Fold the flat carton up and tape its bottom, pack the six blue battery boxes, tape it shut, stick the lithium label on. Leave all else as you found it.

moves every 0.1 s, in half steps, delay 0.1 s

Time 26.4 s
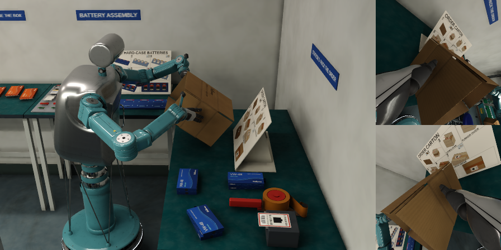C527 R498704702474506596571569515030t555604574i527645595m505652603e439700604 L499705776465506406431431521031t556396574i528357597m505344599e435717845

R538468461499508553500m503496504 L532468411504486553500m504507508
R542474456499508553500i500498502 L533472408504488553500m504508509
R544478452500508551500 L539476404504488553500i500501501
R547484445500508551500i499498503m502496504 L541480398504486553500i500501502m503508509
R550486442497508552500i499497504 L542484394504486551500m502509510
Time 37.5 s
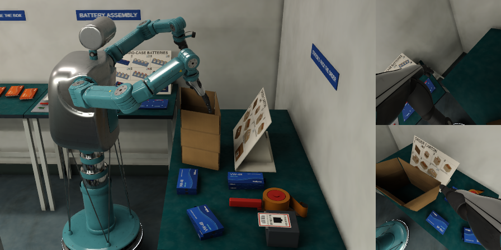C527 R499674647451585520587548509029t555604574i526643597m504653602e441655614 L496678791500598479492479402096t515533610i521374610m504373611e445637828

R487508495465462474500 L469528537536450505500e493446463
R490506498470466478500 L467530524530456505500e498462465
R494502498483482487500 L479518511518474503500e503480475
hold
R500500500500500500500
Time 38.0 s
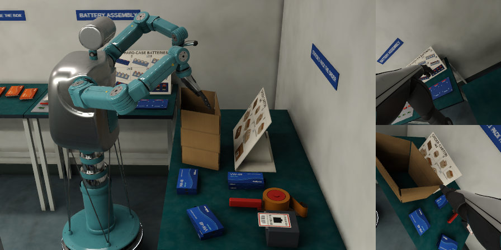C527 R497675645464593492591537520029t555604574i526643597m504653602e438654611 L490683798501600501522501403096t515533610i521374610m504373611e444628821

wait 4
L501500498
hold
L501500498
hold
hold
B501499498
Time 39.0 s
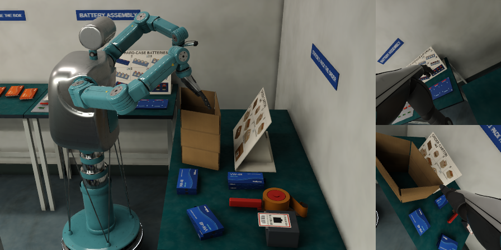C527 R497676645464593492591537520029t555604574i526643597m504653602e438654611 L490683797500600501522500402096t515533610i521374610m504373611e444628821

B505495492
B510489483
B517481473
B523474463
B527468454
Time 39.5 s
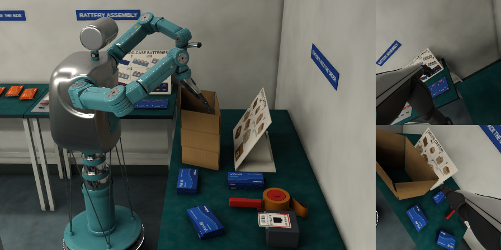C527 R497675632463593494592537514029t555604574i526643597m504653602e435654598 L500683784500600500516500401096t515533610i521374610m504373611e458628807

B531463446
B535459439
B539455434
B541451430
B542449426
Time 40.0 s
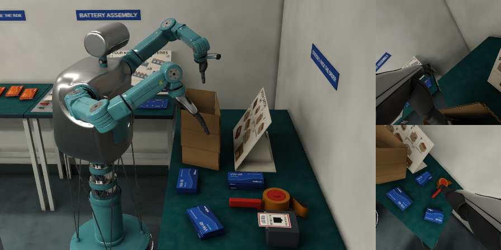C527 R490676582463593502593537493029t555604574i526643597m504653602e421654561 L527683730500600500493500400096t515533610i521374610m504373611e492628759

B543448424
B543447424
B543448426
B542450428
B539453431
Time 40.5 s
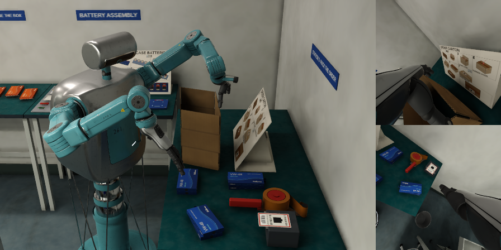C527 R464676522465593513587537467029t555604574i526643597m504653602e392654523 L542683654500600501465501406096t515533610i521374610m504373611e517628692

B536456437
B533461443
B529467450
B524473459
B519478468
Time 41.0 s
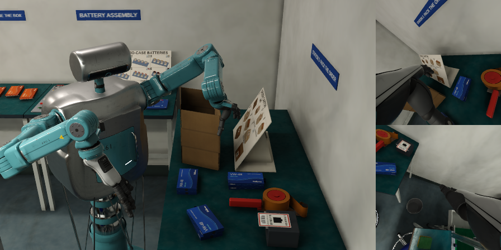C527 R433676483469593521577537449029t555604574i526643597m504653602e365654501 L538683594501600501445501416096t515533610i521374610m504373611e522628641

B514485478
B508492488
hold
hold
hold
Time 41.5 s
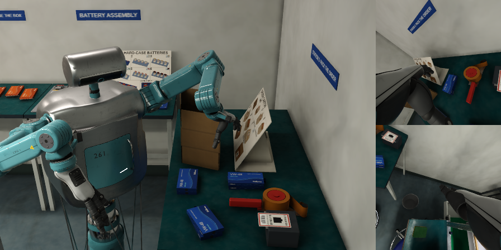C527 R424676475470593522574537444029t555604574i526643597m504653602e359654497 L535683580501600500440501420096t515533610i521374610m504373611e522628631

hold
hold
L535536505e503504503
L571570510e514520503
L587588512e528544506
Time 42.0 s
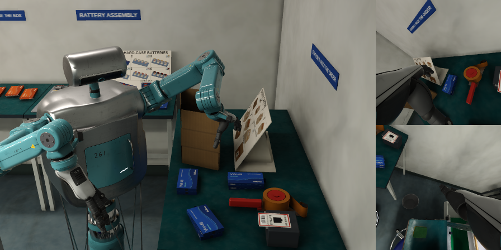C527 R424676475470593522574537444029t555604574i526643597m504653602e359654497 L539687581501600500441501420096t515533610i521374610m504373611e523630631

L586588511500502500500e532556506
L586588511e527554502
L586586511
L586588511
L586588511e524574494
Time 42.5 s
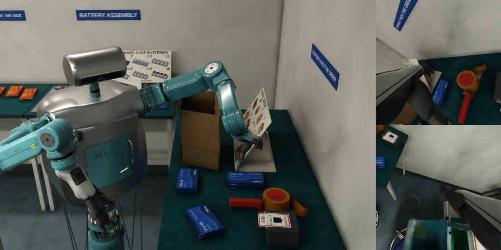C527 R424676475470593522574537444029t555604574i526643597m504653602e359654497 L562710583500600501440500420096t515533610i521374610m504373611e530644630

Re498502499 L587588512498502499500e522582493
L587588512e516582487
L582584510e506574479
L573574511e502572473
L548552508e499552480
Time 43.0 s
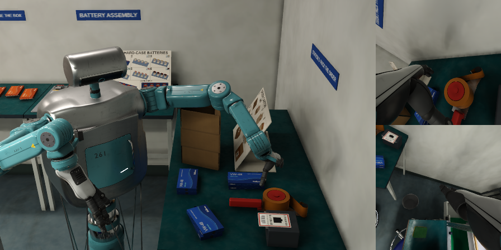C527 R424675475470593522574537444029t555604574i526643597m504653602e359654498 L582730586499600500440500420096t515533610i521374610m504373611e533661627

L525526503e499522487
L507508498e498502493
Le500502500
hold
hold
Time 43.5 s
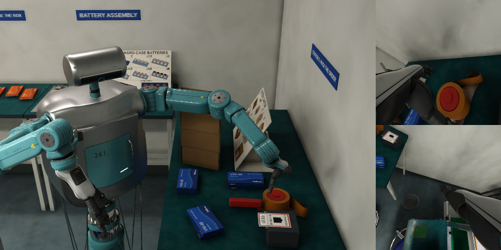C527 R424676475470593522574537444029t555604574i526643597m504653602e359654498 L589738587500600500439500421096t515533610i521374610m504373611e533667624

L500500500
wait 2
L501500503
hold
L501498503
hold
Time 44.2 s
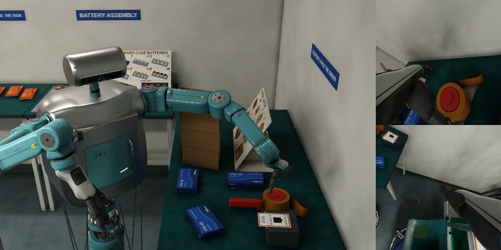C527 R424676475470593522574537444029t555604574i526643597m504653602e359654498 L589738587500600500439500420096t515533610i521374610m504373611e533667624

L500500500
hold
L500516506t500495504i500503503m500505504
L501546520
L503566527t500490507i500508507m500509507
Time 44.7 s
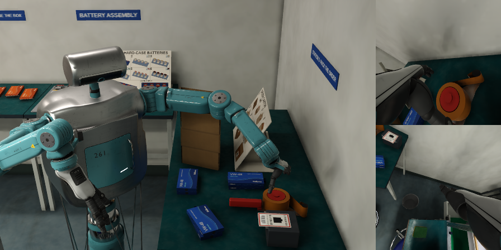C527 R424676475470593522574537444029t555604574i526643597m504653602e359654498 L589742589500600500439500421096t515530612i521376612m504376614e533669625

L503568525500498500500t500492506i500504504m500504504
L502562518i500505504m500504504
L499556508t500498502m500501500
L499540502t500496501i500509504m500505501
Lt500503497i500503502m500503501
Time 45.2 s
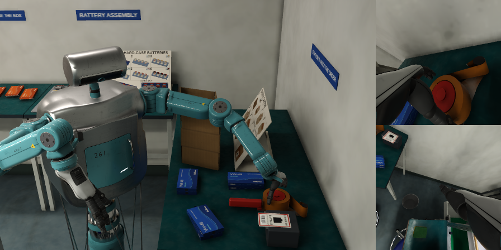C527 R424676475470593522574537444029t555604574i526643597m504653602e359654498 L589757593500600500440500420096t515522618i521383617m504383618e532678624

Lt500500499
L500500500t500493502i500505502m500502501
Lt500501500i500502501m500500501
Lt500498502i500504503m500503503
Lt500500501m500503503
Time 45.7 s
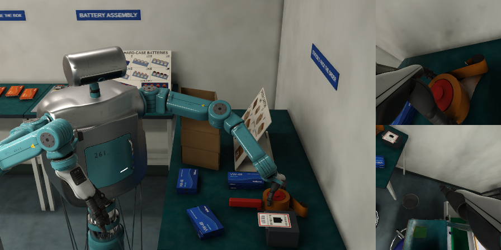C527 R424676475470593522574537444029t555604574i526643597m504653602e359654498 L589757593500600500440500420096t515520618i521388620m504385620e532678624

Lm500504503
Lt500497501
Lt500493502i500505501m500503500
Lt500484504i500512504m500505500
Lt500499502i501503502m500503502
Lt500492502i500506502m500503501
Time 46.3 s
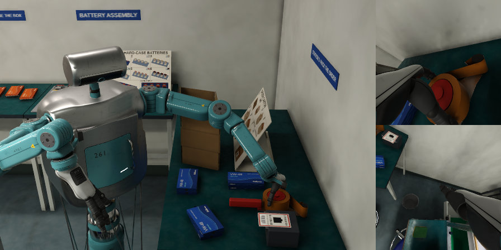C527 R424676475470593522574537444029t555604574i526643597m504653602e359654498 L589757592500600500440500420096t515513621i521394623m505392623e532678624

Lt500479503i500516503m500507501
Lt501470504i499521504m500509501
Lt500479503i500516503m500505500
Lt500488502i500510502m500501500
Lt501478503i500516504m500504501
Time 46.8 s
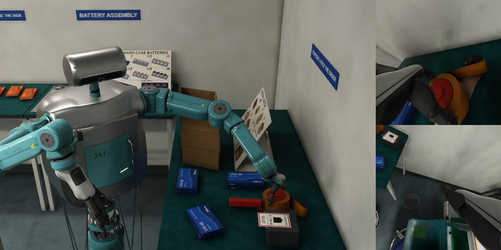C527 R424676475470593522574537444029t555604574i526643597m504653602e359654498 L589757592500600499440499420096t515511622i521395624m504397624e532678624

Lt501472503i499521504m500507501
Lt501470503i499522504m500508501
Lt501466503i499527505m500512502
hold
Lt501465503
Li499526505
Lt501466503i499525505m500510501
hold
R499502504 L501500503
R481518521 L501478503t501465503i499528505
R462534539 L501448503e507460509
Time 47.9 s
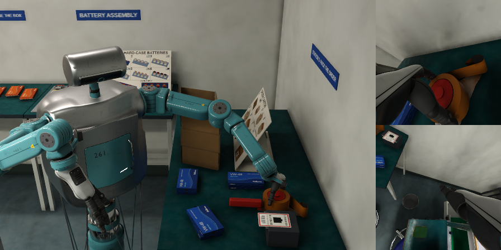C527 R423676476470593522574537444029t555604574i526643597m504653602e359654498 L589757592500600499440499420096t515512623i521393624m504396625e532678625

R450542547 L497414497501506498500e510442525
R445544548 L491392495500516500500e511434538
R449544549 L489388489500526500500
R455540545 L487388489500532500500
R470526529 L483390487502534501500
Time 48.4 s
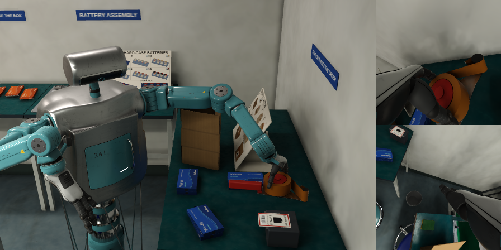C527 R410688489470593522574537444029t555604574i526643597m504653602e339662501 L587730591501600500427501431096t515512623i521393624m504396625e535661635

L483388487501536503500
L484390485499536502500e494452538
L483390487499536502500e490450537
L483388487500536500500e490458531
L483388487500536500500e490464526
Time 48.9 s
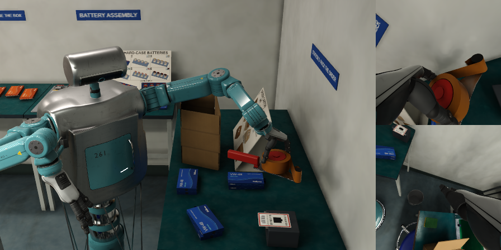C527 R408689490470593522574537444029t555604574i526643597m504653602e338662501 L583701587501600500409500459096t515512623i521393624m504396625e533649646

L485390488502534501500e487460518
L483390487501534503500
L483388487500536500500
L483388487500536500500
L485388488500536500500
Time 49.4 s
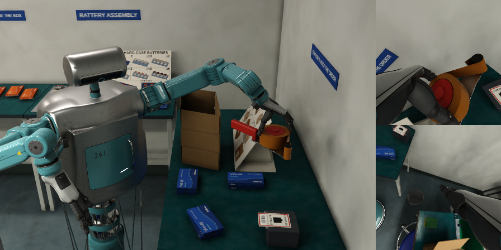C527 R408689490470593522574537444029t555604574i526643597m504653602e338662501 L579672584501600500400501490096t515512623i521393624m504396625e530640650

L485396488500534500500t500466503i499529505e482462495
L490434492500520500500e486472497
L495474496
hold
L500500500500500500500
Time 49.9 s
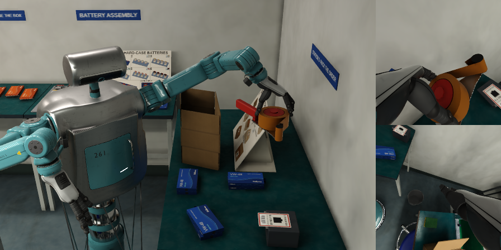C527 R408689490470593522574537444029t555604574i526643597m504653602e338662501 L577659582500600500400500506096t515512623i521393624m504396625e528635649

hold
B499501502
B497502509
B495504518
B492506527
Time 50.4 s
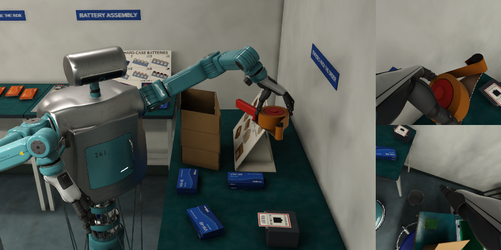C527 R412690492470593522576537446029t555604574i526643597m504653602e341662501 L578659588501600500400501503096t515512623i521393624m504396625e527635654

B490508536
B487510544
B485511552
B483512559
B481513565
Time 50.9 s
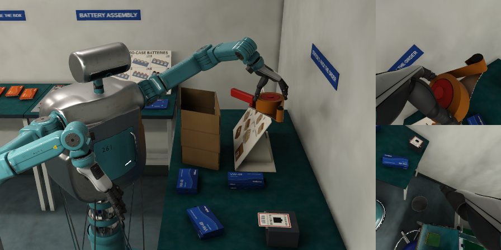C527 R434689505466593516584537461029t555604574i526643597m504653602e363662501 L580659629501600500401501485096t515512623i521393624m504396625e518635685

B480515569
B479516574
B477516577
B476516579
B476516580
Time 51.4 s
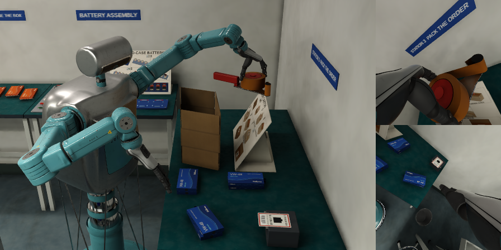C527 R464689533463593506592538486029t555604574i526643597m504653602e397662510 L569659694500600500409500458096t515512623i521393624m504396625e494635730

B477516580
B477516579
B478516577
Lt499467503i499530505 B479515573
L498496499 B480514568
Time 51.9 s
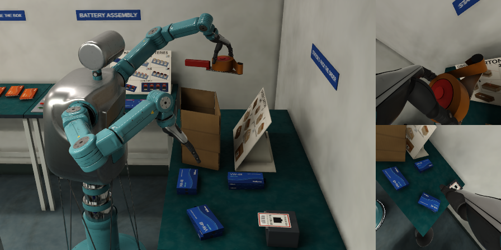C527 R485689571463593494592537514029t555604574i526643597m504653602e428662528 L538659755501600500426501433096t515512623i521393624m504396625e456635767

B481513563
B484512557
B486511550
B488509542
B490507534
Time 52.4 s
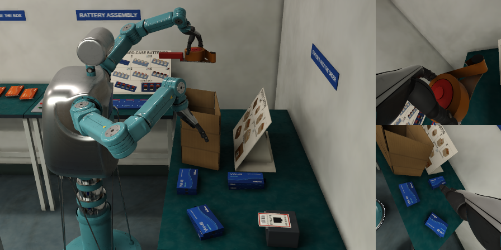C527 R493689598465593487587537531029t555604574i526643597m504653602e444662543 L509659789501600500440501420096t515512623i521393624m504396625e429635783

B493506525
B496504516
B498501507
hold
hold
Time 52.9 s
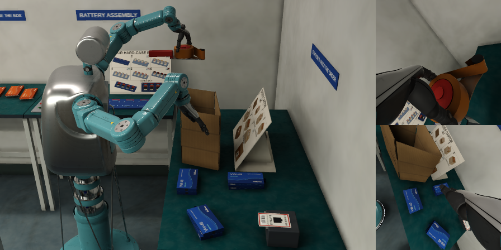C527 R494689607466593485585537537029t555604574i526643597m504653602e450662551 L497659799500600500445501416096t514512623i521393624m504396625e415635789

L498496499499500502500
L499498502
hold
Lt501467503i499531505m500512501
hold
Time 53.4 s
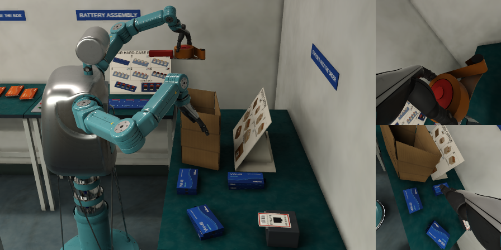C527 R494689607466593485585537537029t555604574i526643597m504653602e450662551 L497659799500600500445500416096t515512623i521393624m504396625e415635789

hold
L500498500
R500510500e507520503 L501506498e511528506
R502526501e515548506 L503524499e525564514
R503544499499500502500e519570505 L504544501499500502500e530590516
R504552500e519578505 L504552501e533598515
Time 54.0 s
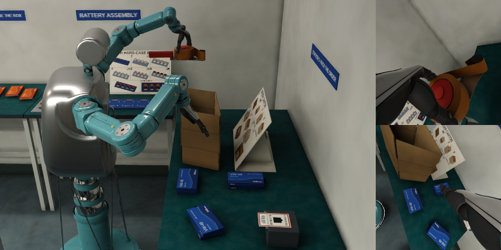C527 R494693607466593485585537537029t555604574i526643597m504653602e452671552 L498662799500600500445500416096t515512623i521393624m504396625e419646791

R500556500e518578505 L500554500e529596513
R498550499e514570503 L498548499e529586509
R498540499e514558503 L498536499e526572506
R498538499e514556503 L498534499e527570502
R498532499e518556505 L499528497e525562501
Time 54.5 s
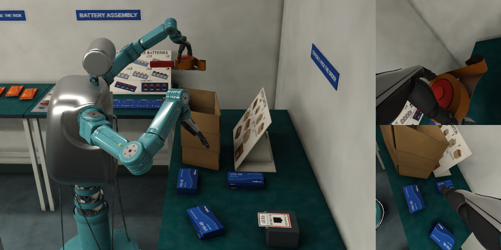C527 R495706607466593485585538537029t555604574i526643597m504653602e456689552 L498675799500600500445500416096t515512623i521393624m504396625e426669794

R498518499e519548507 L496516499e517540500
Re514528508 L496498499
L496492499
R496500499500500500500
hold
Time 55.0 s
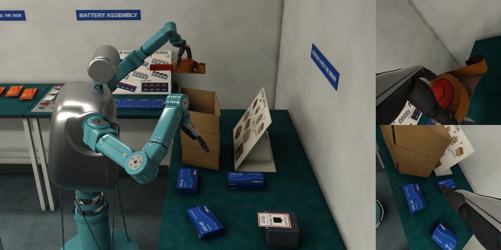C527 R494709607466593485585537537029t555604574i526643597m504653602e459695554 L497678799500600500445500416096t515512623i521393624m504396625e428674794

hold
L500544500e475514516
L499590502t501468503i499532505e462534526
L500614506e460548527
L502614505e464548523
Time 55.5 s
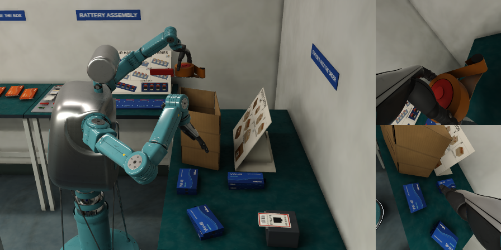C527 R494710607466593485585537537029t555604574i526643597m504653602e458695553 L497691799499600500445500416096t515512623i521393624m504396625e422680798

L499610502
L499610502500498500500
R500500500 L501610503
L501610503
L499610502
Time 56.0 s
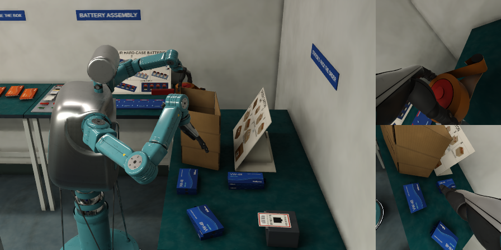C527 R494709607466593485585537537029t555604574i526643597m504653602e459695553 L498721800499600500446500416096t516512623i521393624m504396625e416691801

L499608504499500497500
L499602502
L499594502
L500576500
L500558500
